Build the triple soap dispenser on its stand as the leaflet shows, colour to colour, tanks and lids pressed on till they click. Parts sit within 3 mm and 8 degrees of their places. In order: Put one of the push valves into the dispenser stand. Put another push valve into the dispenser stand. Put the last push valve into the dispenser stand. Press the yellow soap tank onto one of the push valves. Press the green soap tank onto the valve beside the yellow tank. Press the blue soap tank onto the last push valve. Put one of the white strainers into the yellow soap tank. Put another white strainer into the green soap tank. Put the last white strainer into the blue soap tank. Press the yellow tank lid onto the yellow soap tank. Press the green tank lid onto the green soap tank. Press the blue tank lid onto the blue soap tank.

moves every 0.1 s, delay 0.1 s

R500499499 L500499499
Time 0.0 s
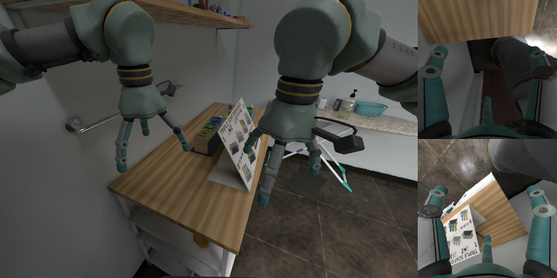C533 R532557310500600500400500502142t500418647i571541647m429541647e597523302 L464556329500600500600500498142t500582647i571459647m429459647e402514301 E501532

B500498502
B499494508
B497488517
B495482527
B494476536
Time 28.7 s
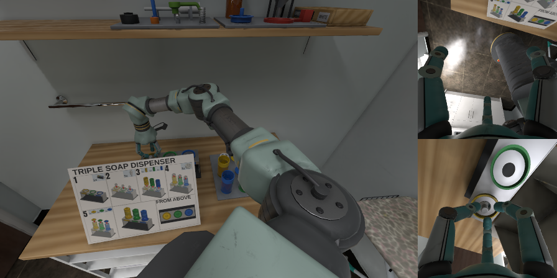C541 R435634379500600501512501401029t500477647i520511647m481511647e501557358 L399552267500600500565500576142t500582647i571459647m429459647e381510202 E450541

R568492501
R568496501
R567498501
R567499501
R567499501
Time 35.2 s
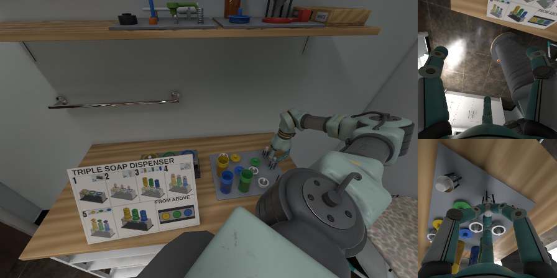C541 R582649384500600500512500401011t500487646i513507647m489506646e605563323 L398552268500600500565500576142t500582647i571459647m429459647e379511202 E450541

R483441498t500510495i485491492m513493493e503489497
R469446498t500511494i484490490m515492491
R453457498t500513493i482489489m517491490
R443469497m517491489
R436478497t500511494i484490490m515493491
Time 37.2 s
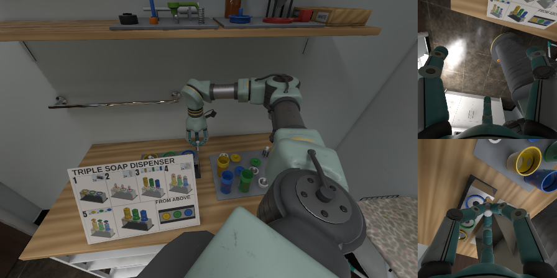C541 R483621382500600500512500401011t500487646i513507647m490506646e553553360 L398552267500600500565500576142t500582647i571459647m429459647e380511201 E450541

R437500496
R441501497
R449503497
R459505497
R472506497
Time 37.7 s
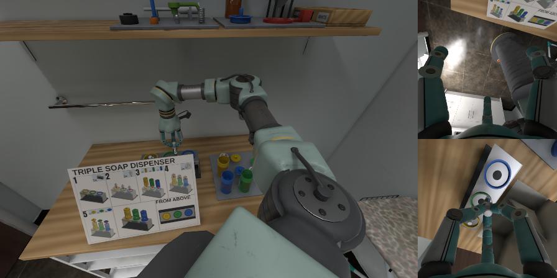C541 R458623381500600500512500401011t500487646i513507647m490506646e528553363 L398552267500600500565500576142t500582647i571459647m429459647e380510201 E450541

R482506498
R491505498
R497503499t501510495m512495494
R500501499
hold
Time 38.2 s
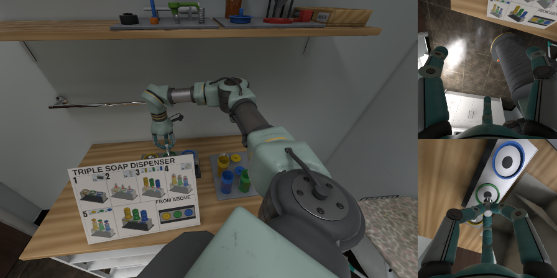C541 R451625381500600500512500401011t500487646i513507647m490506646e519555363 L398552267500600500565500576142t500582647i571459647m429459647e380510201 E450541

hold
hold
R500505499
R501512500
R501520500
R501523499
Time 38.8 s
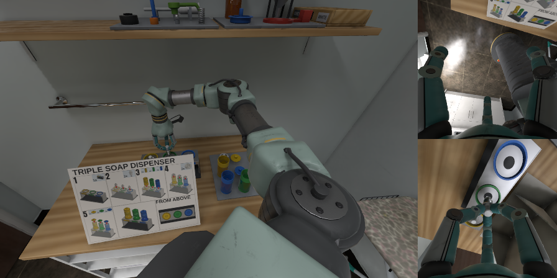C541 R451628382500600500512500401011t500487646i513507647m490506646e519557363 L398552267500600500565500576142t500582647i571459647m429459647e380510201 E450541

R501524498
R501523498
R501519499
R501516499
R500512499
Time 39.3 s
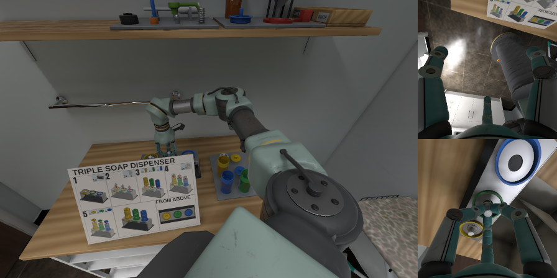C541 R451639382500600500512500401011t500487646i513507647m490506646e518563362 L398552267500600500565500576142t500582647i571459647m429459647e380510201 E450541

R500509498t501508496i490494494m509496495
R500504499t500503499i496498499m503498499
Rt500499500i501500500m499500500
Rt500497500i502501500m498501500
R501499499t500496500i503501500m497502500
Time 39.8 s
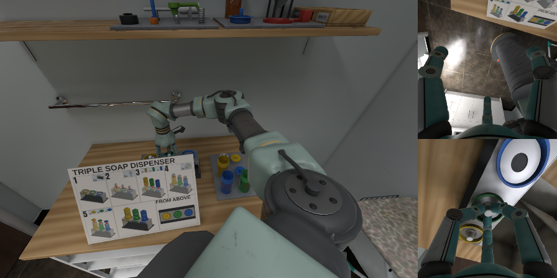C541 R451642382500600500512500401013t500486647i514508647m488507647e517565362 L398552267500600500565500576142t500582647i571459647m429459647e380510202 E450541

Rt500496500i503502500m497502500
hold
Rt500498500m497502500
hold
Ri500500499
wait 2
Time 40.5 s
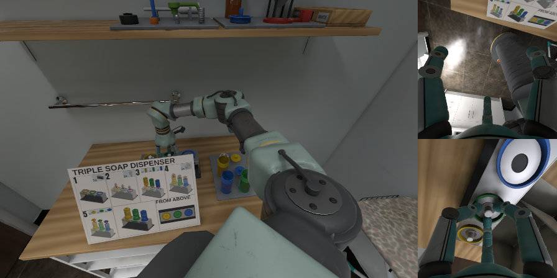C541 R451642382500600500512500401023t500481646i517510646m483510647e517565362 L398552267500600500565500576142t500582647i571459647m429459647e380510201 E450541

hold
R500489498
R503479499t500496500i503502500m496502500
R518470502
R537470506t500496500
R554477509
R563486510
